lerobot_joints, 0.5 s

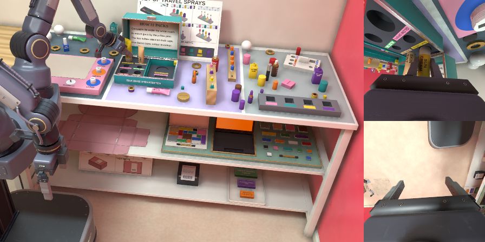R joints -6 7 -23 128 -25 43 1, 310 -309 928, 0 0 -100, 0 100 0, 110. L joints 57 24 -2 120 -11 -24 -8, 340 588 863, 51 49 -71, -69 72 0, 29. Torso joints 513. Base. Camera 693 -1064 1749, -4 79 -61, 100 8 5
{"right_j1.pos": -5.7, "right_j2.pos": 6.6, "right_j3.pos": -23.1, "right_j4.pos": 128.0, "right_j5.pos": -24.9, "right_j6.pos": 42.7, "right_j7.pos": 0.9, "right_grip.pos": 100, "left_j1.pos": 57.1, "left_j2.pos": 24.1, "left_j3.pos": -2.1, "left_j4.pos": 119.9, "left_j5.pos": -11.5, "left_j6.pos": -24.4, "left_j7.pos": -7.7, "left_grip.pos": 26, "t1.pos": 512.8, "forward.pos": 0.0, "left.pos": 0.0, "turn_left.pos": 0.0}

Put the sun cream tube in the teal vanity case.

{"right_j1.pos": -5.7, "right_j2.pos": 6.6, "right_j3.pos": -23.1, "right_j4.pos": 128.0, "right_j5.pos": -24.9, "right_j6.pos": 42.7, "right_j7.pos": 0.9, "right_grip.pos": 100, "left_j1.pos": 57.2, "left_j2.pos": 26.5, "left_j3.pos": -2.4, "left_j4.pos": 119.6, "left_j5.pos": -11.4, "left_j6.pos": -26.5, "left_j7.pos": -7.9, "left_grip.pos": 24, "t1.pos": 512.8, "forward.pos": 0.0, "left.pos": 0.0, "turn_left.pos": 0.0}
